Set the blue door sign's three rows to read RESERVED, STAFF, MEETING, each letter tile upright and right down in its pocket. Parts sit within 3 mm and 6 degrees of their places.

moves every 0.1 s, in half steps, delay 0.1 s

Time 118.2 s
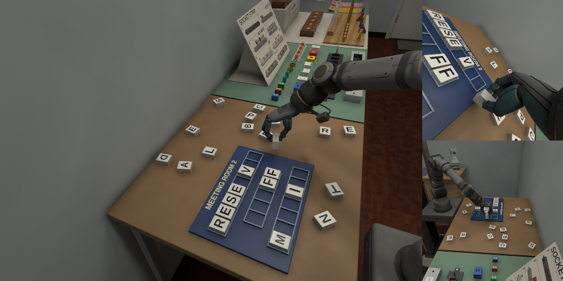C541 R541623394499600500402499519012t514528604i519552605m505552605e599549325

R563518537500490498500i500479491
R536510521m500490495
R514516510
R505526503t499531483m500492496
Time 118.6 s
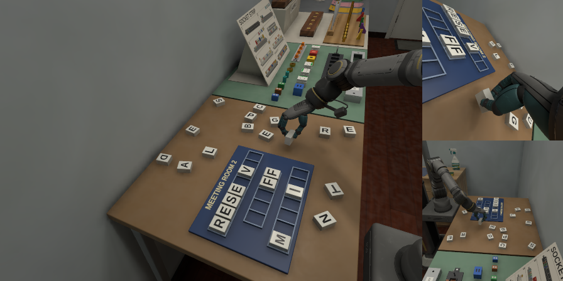C541 R552627400500600499401500513009t520529604i513553605m504549604e601551331

R500532502
R500528500t497530484i504477490m500492497
R500520500
R498514500t497523490i503481493m501494498
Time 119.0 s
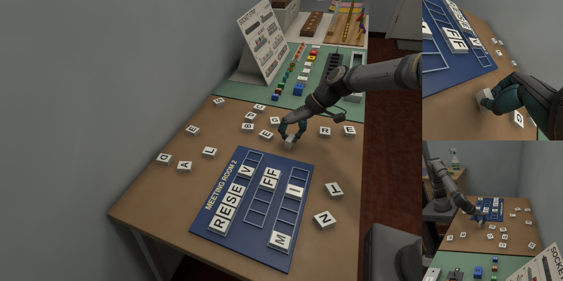C541 R552632400500600500401500513009t520530603i514554605m503549604e601552333

Rt499509497i500493498m500498498
R498502500t501500500i498500500m500500499
Rt501499500i499501500m500501500
Ri499502500m500502500
